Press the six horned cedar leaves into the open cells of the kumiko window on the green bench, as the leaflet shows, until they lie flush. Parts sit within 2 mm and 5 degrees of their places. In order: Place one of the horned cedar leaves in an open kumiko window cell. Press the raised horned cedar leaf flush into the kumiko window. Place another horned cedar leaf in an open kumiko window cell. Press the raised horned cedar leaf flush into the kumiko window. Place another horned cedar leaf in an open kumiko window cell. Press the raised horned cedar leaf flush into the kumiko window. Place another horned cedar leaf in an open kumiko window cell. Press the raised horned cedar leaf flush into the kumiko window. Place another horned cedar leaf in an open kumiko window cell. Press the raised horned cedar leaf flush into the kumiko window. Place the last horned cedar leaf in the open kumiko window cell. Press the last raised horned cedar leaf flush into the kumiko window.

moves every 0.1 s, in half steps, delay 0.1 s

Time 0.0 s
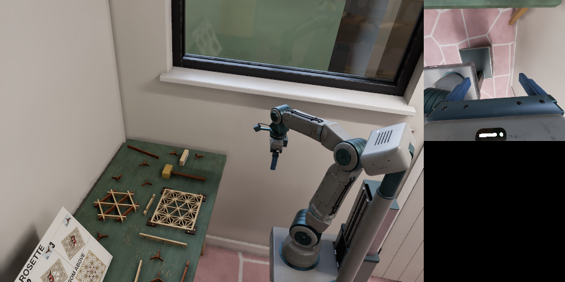C536 R577740546500600501514499599110e620670469

hold
R500496500
R500486500e500488500
R500474500e500472500
R500462500e500460500
R500454500e500458500
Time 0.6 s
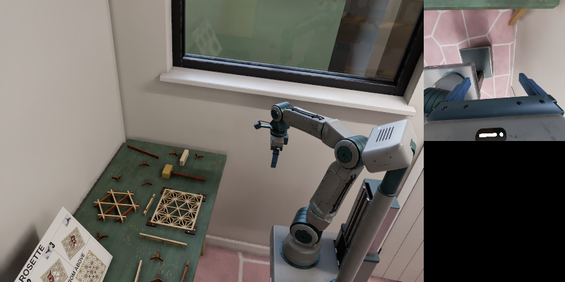C536 R577736546500600501514499599110e620667469

R500446500e502458500
R500452500e500458500
R500458500e500458500
R500460500e500458500
R500458500e500458500
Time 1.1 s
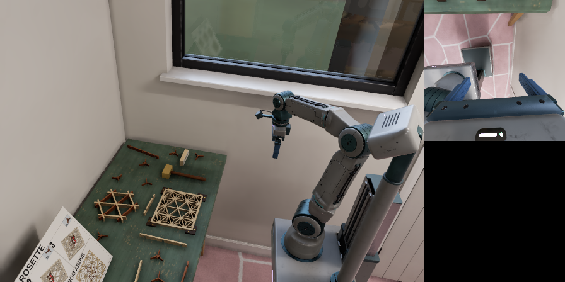C536 R577723546500600501514499599110e620656469

R500458500e500458500
R500458500e500458500
R500460500e500458500
R500458500e500458500
R500460500e500458500
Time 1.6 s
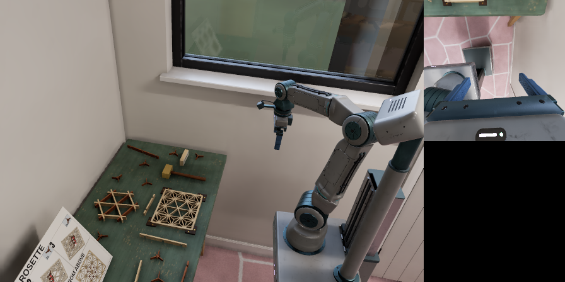C536 R577712546500600501514499599110e620644469

R500460500e500458500
R500460500e500458500
R500464500e498458500
R500474500e498462500
R500488500e498478500
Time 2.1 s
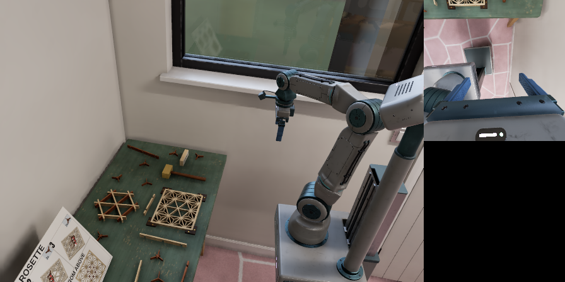C536 R577702546500600501514499599110e620633469

hold
hold
hold
hold
hold
B506500496
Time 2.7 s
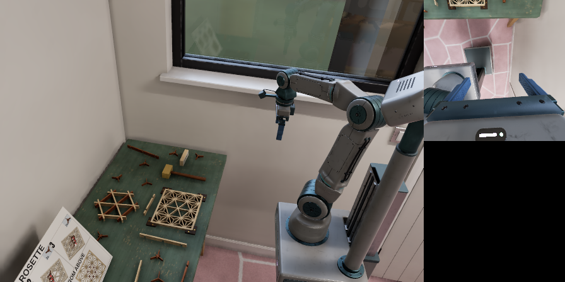C536 R577701546500600501514499599110e620630469

B517500489
B532499479
B544499471
B554498466
B559498463
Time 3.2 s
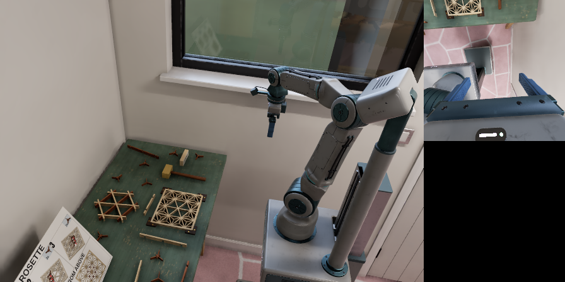C536 R567701550500600501520499598110e608630471

R500500502 B561498461
B559498463
B553498466
B544499472
B531499481
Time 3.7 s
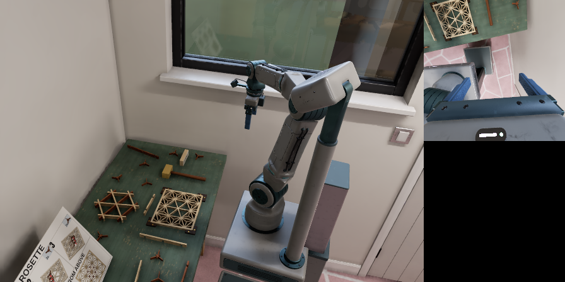C536 R549701563500600501534499594110e578630479

B517500490
R504498498
hold
hold
hold
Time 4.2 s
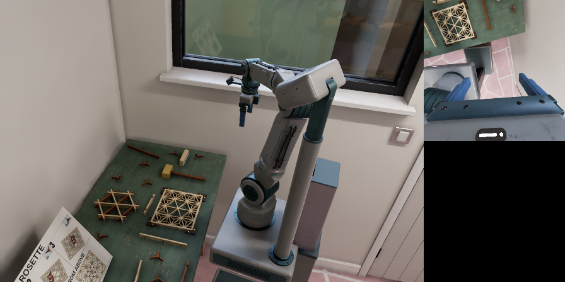C536 R545701565500600501536499593110e569630481

hold
hold
R493514509500502500494
R484532518500506500479
R474554531500510500500
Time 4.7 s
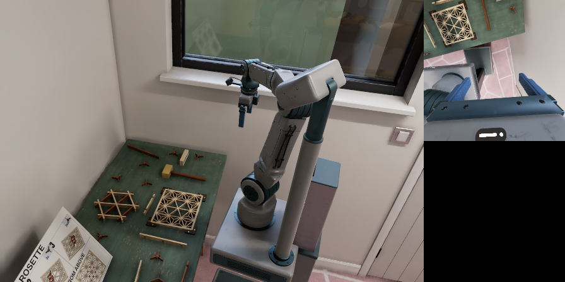C536 R544703567500600501537499593110e569630482

R465572540500514500463
R459584547500516500500
R456586552500518500479
R456586554500518500500
R456586554500518500483
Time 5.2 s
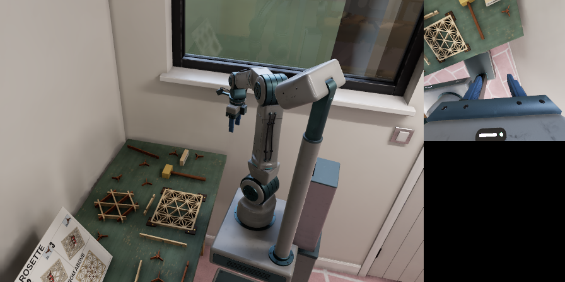C536 R534723578501600500549500587057e552629497

R456586554502518502500
R454586554502518502483
R454584554500520500500
R453584558500520500500
R451582558502520502500
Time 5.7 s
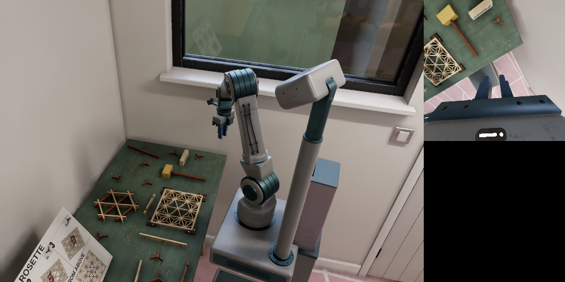C536 R523746593501600499564500577023e531637518

R450582556502518502500
R451580558502520500500
R447580561500520500503
R447578561500520502500
R449576560500520502494
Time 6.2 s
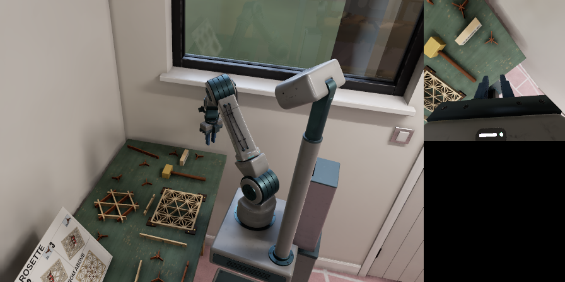C536 R510768609501600499576500565026e515653538

R449576560502518502500
R449576558502514502500
R454566552500510500500
R463552545
R472534532
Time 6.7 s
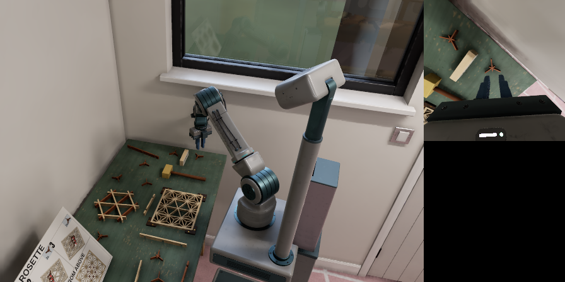C536 R497787624501600499584500554020e505674553

R482522520502500502500
R491510511
hold
hold
hold
hold
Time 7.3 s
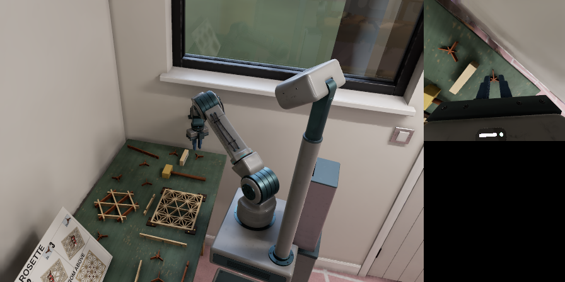C536 R494792628500600500584500554020e503681557

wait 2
R500514496
R499528494500498500500
R499534494
R500532498
R500526498
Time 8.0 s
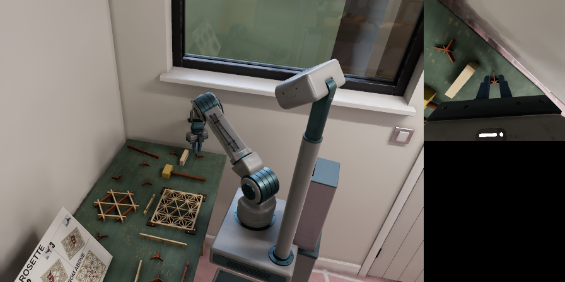C536 R494797627500600500584500555020e503683558

R500520498
R500512498
hold
hold
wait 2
R498500500500500500480
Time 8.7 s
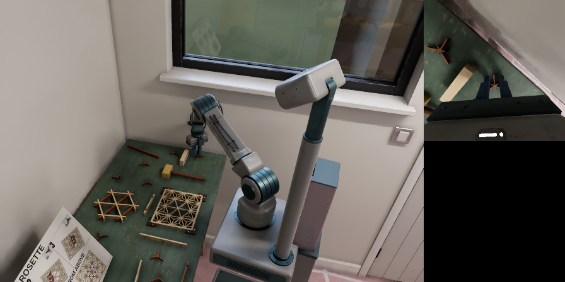C536 R494801626500600500584500555020e502686559

hold
R500500500
hold
R500496500
R500486500
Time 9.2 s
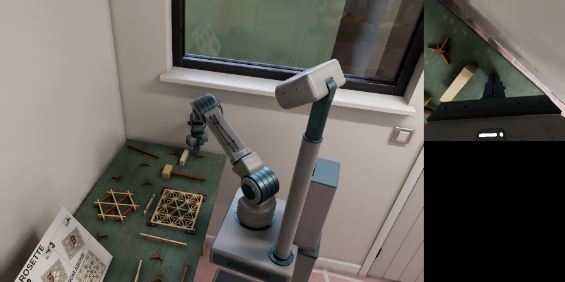C536 R494801626500600500584500555002e502686559

R500472500e497486488
R500460500
R500454500
R502460500
R502474498
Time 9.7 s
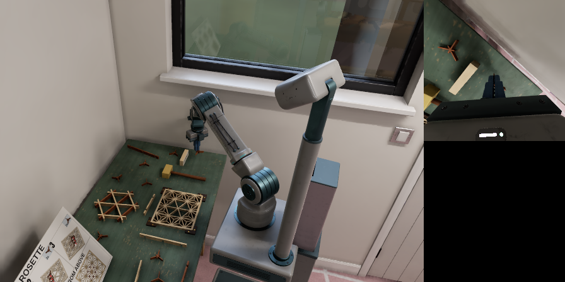C536 R494792627500600500584500555002e502682556

hold
hold
hold
R496494484500498500500
R490490465500496500500
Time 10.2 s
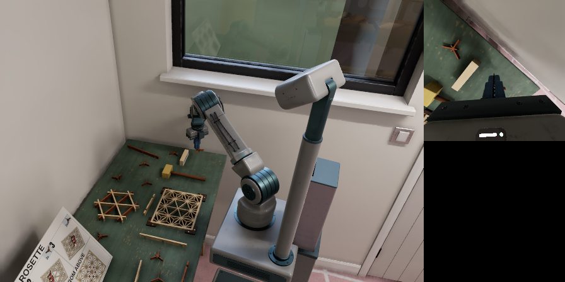C536 R494790626500600500584500555002e503680555

R481484440500494498500
R476484418498494498500
R474486402496492496500
R474492396496490496500
R472496397496490496500
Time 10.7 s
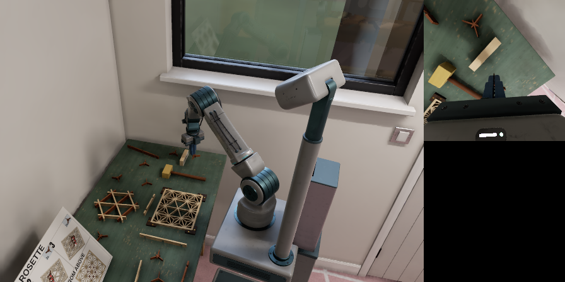C536 R488786607502600498580500560002e500670545

R472498397498492498500e481466438
R471500395498492498500
R471500395496490496500
R472500397496490496500
R472500397498490498500
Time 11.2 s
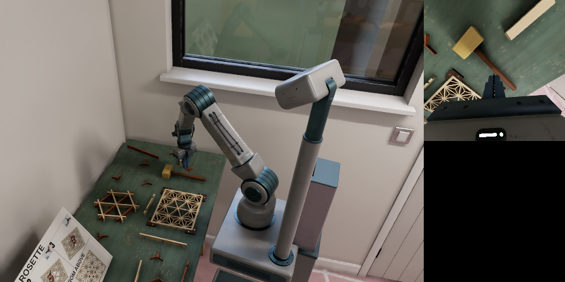C536 R480786579504600496575499567002e496660528

R471500395498492496500
R471500395496492496500
R472502397496490496500
R472504399498490498500
R472514399498492498500
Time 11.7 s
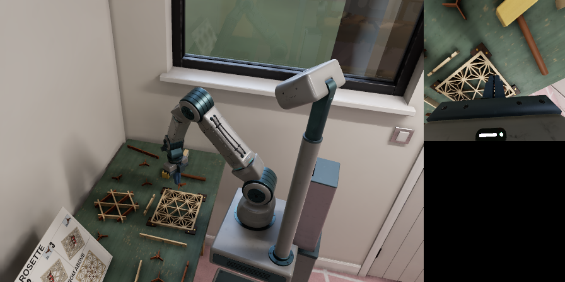C536 R472786551507600494569499573002e493655513

R475524404498494498500e478506450
R478532420498496498500
R483532438
R489526457
R493516473
